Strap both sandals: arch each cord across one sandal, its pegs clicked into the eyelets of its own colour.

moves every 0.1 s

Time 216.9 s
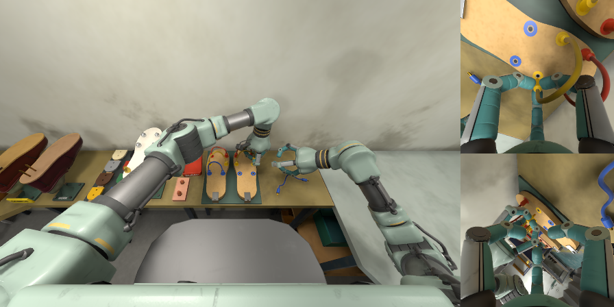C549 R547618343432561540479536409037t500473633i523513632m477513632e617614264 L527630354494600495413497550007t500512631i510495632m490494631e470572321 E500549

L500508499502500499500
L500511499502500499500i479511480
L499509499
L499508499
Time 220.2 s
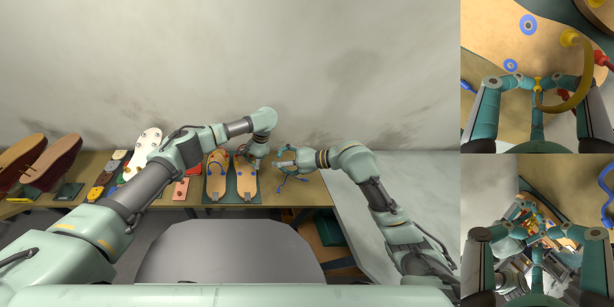C549 R547618343432561540479536409033t500476632i521512632m479512632e617614264 L528636354495600497413497550008t500513631i510495632m490494631e470576320 E500549

Rt500501499m502499499 Lt500502500i502499500m498499500
Rt500503499i496498498m504498498 Lt500504500i503498500m497498500
Rt500499500i499500500m501500500 Lt500504500i504498500m496498500
Rt500502500i497498499m503498499 Lt500509501i508495500m493496501
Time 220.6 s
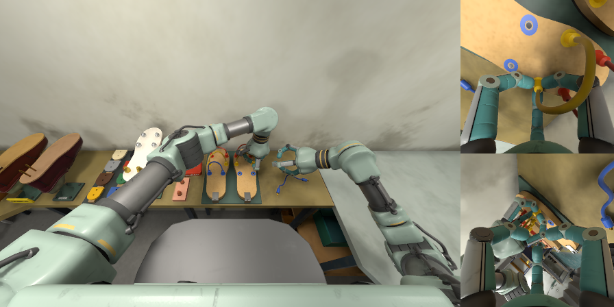C549 R547618343432561540479536409028t500478631i519511631m482511631e617614264 L528637354495600496413497550014t500516631i513493632m487493631e470576320 E500549

Rt500499501i500500501m500500501 Lt500507501
Rt500502499i497498499m503498499 Lt500504501m495497501
Rt500499501i501501502m498501502
Ri501501501m498501501
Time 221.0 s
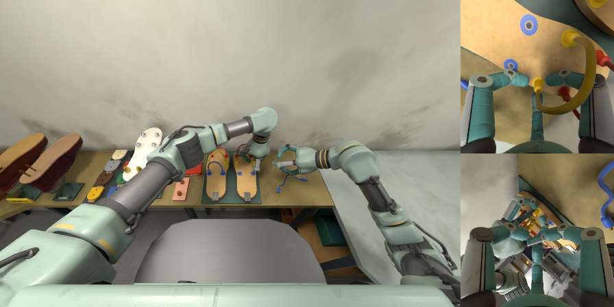C549 R547618343432561540479536409027t500478632i518510632m482510632e617614264 L528637354495600496413497550029t500523632i519489632m481489632e470576320 E500549

Rt500499501
L498497499
L498493500
L498486500500499500500
L499476501
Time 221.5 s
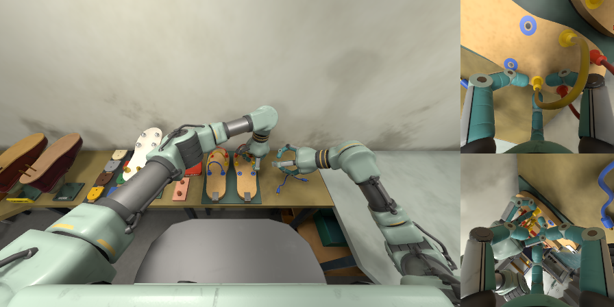C549 R547618343432561540479536409029t500477633i519511632m480511632e617614264 L528635355495600496413497549029t500523632i520489632m481489632e470575320 E500549

L499468502
L498461503500501500500
R499496499500500499500 L498457503
R502486499498498495500 L497457501498498497500
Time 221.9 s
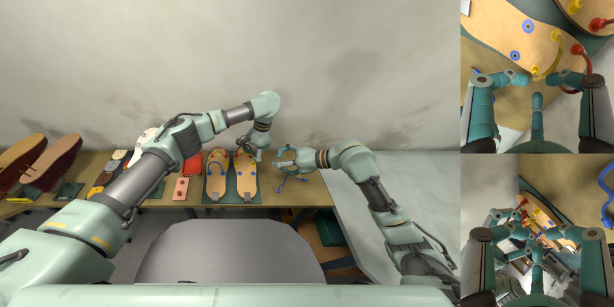C549 R547618343432561540479536409029t500477633i519511632m480511632e617614264 L527622356495600496413497549029t500523632i520489632m481489633e470567322 E500549

R506476498496496490500e514471526 L498462498496493495500
R514477497494495485500 L497469495494489493500
R520486496493495482500 L498476492493487492500
R527496495493494481500 L497481490492486491500
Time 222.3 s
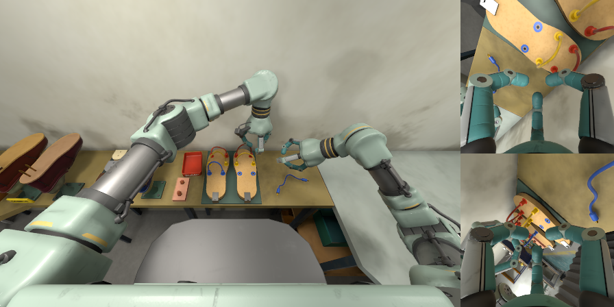C549 R552612342441574532490533406029t500477633i519511632m480511632e623601273 L527610355503599490408507539029t500522632i520489632m481489633e465560324 E500549

R531503495492494481500 L498485488492486491500
R533509494492494481500 L498487488492486490500
R533512494492494481500 L498490487492486490500
R532516494492494481500 L497492486492485490500e479511502
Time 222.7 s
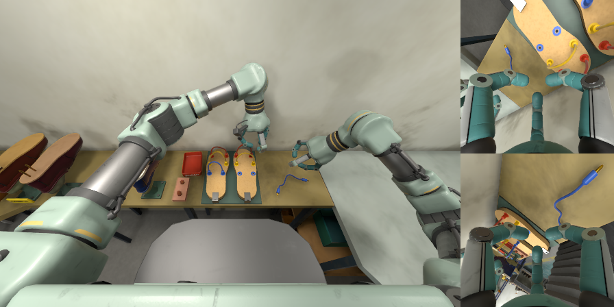C549 R564615340458589521504524403029t500477633i519511632m480511632e628590277 L527606351518597482404521521029t500522632i520489632m481489633e457560325 E500549

R532520494492494481500 L497493485491485490500e477514500
R530524494492494481500 L497494484491485490500e476516499
R528527495493494481500 L497494484491484490500
R524532496493494482500 L498495483491484490500
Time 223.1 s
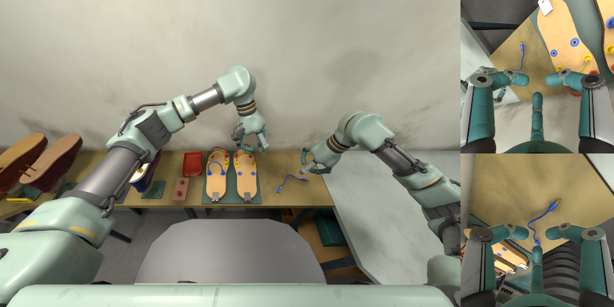C549 R577624338480598509516512402029t500477633i519511632m480511632e629586279 L527604345533591477406534499029t500522632i520489632m481489633e447565325 E500549

R519537496493495483500 L498494484491484490500
R511538497495496486500 L498496485492487491500
R506535498496497490500e486520505 L498496488494489492500
R501523498498498494500 L498498492496494495500
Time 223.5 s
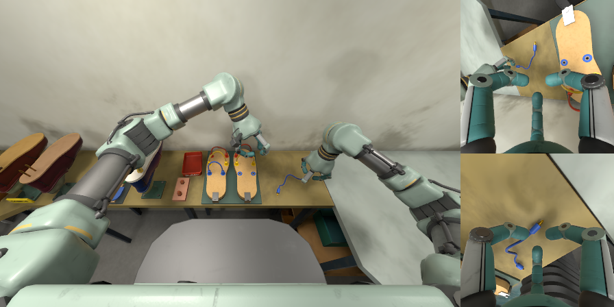C549 R583638337497600501523502403029t500477633i519511632m480511632e626591281 L528602340548584476413544478029t500522632i520489632m481489633e439571323 E500549

L499498496498497498500
hold
hold
hold
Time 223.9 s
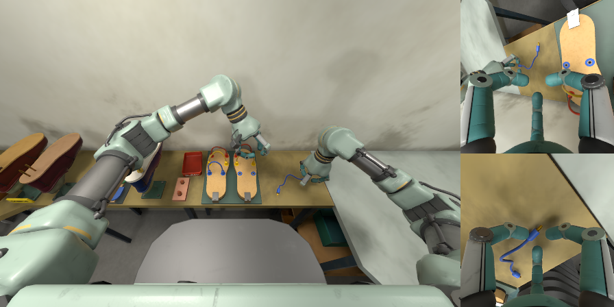C549 R583641337500600500524500403029t500477633i519511632m480511632e625592281 L528602339550583475414545475029t500522632i520489632m481489633e437572323 E500549

hold
hold
R499498500
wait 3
R499499499500504500500
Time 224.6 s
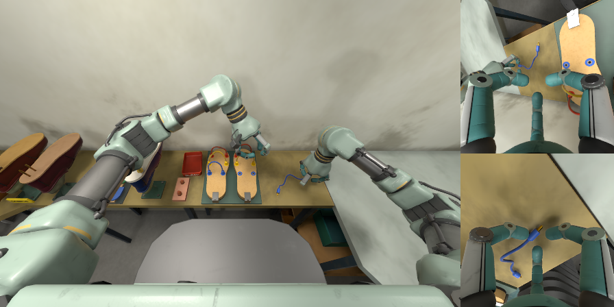C549 R583641337500600500523500403029t500477633i519511632m480511632e624592281 L528602339550583475414545475029t500522632i520489632m481489633e437572323 E500549

R498501499500508500500
R498502499500511499500
R498503498500511499500
R498508498
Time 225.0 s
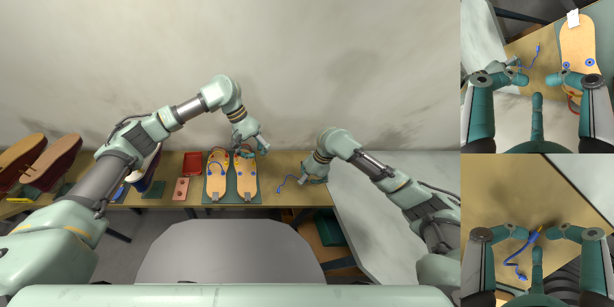C549 R583643337500600500511500401029t500477633i519511632m480511632e624592281 L528602339550583475414545475029t500522632i520489632m481489633e437572323 E500549

R498512499
R499510499500501500500
hold
hold
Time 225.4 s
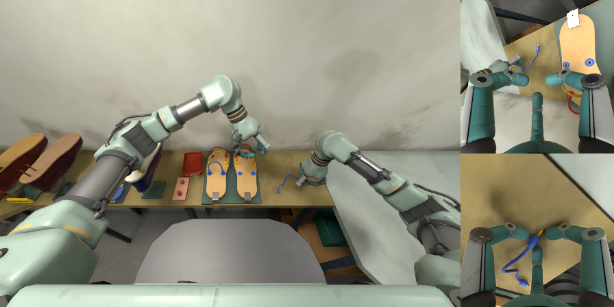C549 R583645337500600500509500400029t500478632i519511632m481511632e624594281 L528602339550583475414545475029t500522632i520489632m481489633e438572323 E500549

Rt500504501i497498501m503498501 L499499499
Rt500505501
Ri496498501m504498501
Rt500504500i496498500m504498500
Rt500503500i496497500m504498500
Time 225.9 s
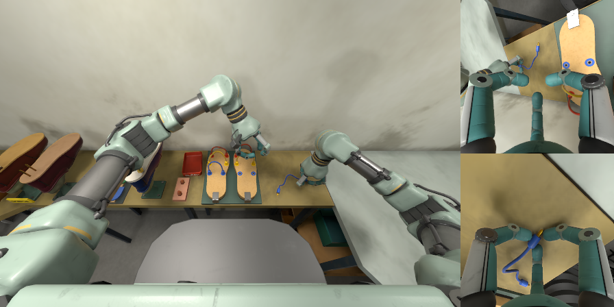C549 R583645337500600500509500400020t500483633i516509632m484509632e624594281 L528602339550583475414545475029t500522632i520489632m481489633e438572323 E500549

Rt500503500i496497500m504497500
Rt500498500i496497500m504498500
Rt500498500i496497500m499500500
Ri498499500
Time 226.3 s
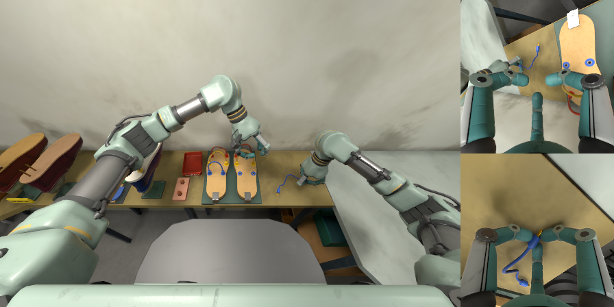C549 R583645337500600500509500400015t500483632i512507632m487508632e624594281 L528602339550583475414545475029t500522632i520489632m481489633e438572323 E500549

Rt500503499i499499499m502499499
Rt500505498i497498497m505497497
Rt500507497i495497496m508495496
Rm506496497
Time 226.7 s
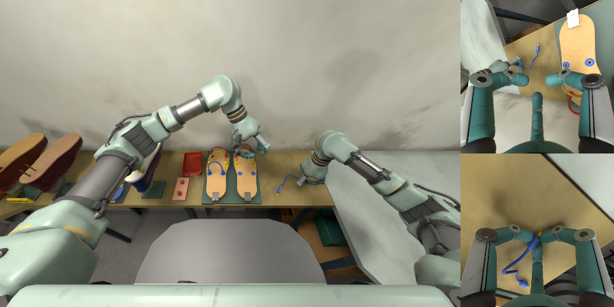C549 R583646337500600500509500400012t500484631i511507631m489507631e624594281 L528602339550583475414545475029t500522632i520489632m481489633e438572323 E500549

Rt500505498
Ri496496497
hold
hold
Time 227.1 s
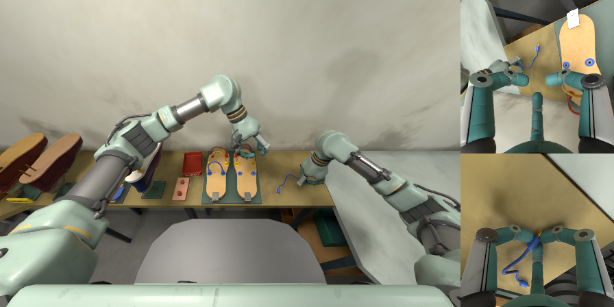C549 R583646337500600500509500400011t500484631i511507631m489507631e624594281 L528602339550583475414545475029t500522632i520489632m481489633e437572323 E500549

R498488498501499500500 L499496499500499500500
R498474498501498500500 L500493500500497499500
R498457500502496499500t500504498i497497498m503496498 L500489501500495499500
R497447500502495498500t500503498i498497499m501497498 L501487502499494499500
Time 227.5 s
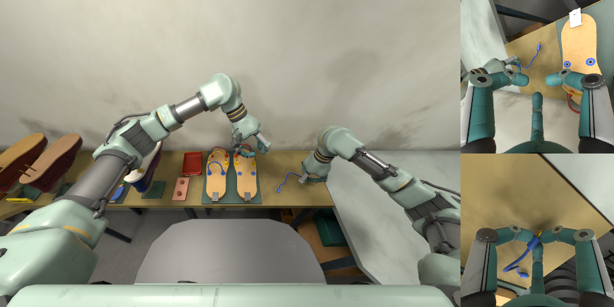C549 R582638337500600501511501401012t500484632i511507631m489507631e625590282 L528600340551583477415545473029t500522632i520489632m481489633e437571323 E500549

R494440502504492497500 L502486503499494498500
R492439504505489497500e501468518 L503486503499493498500
R487444508507485496500t500504498 L504487502500494498500
R484451511508483495500 L505489501501494498500
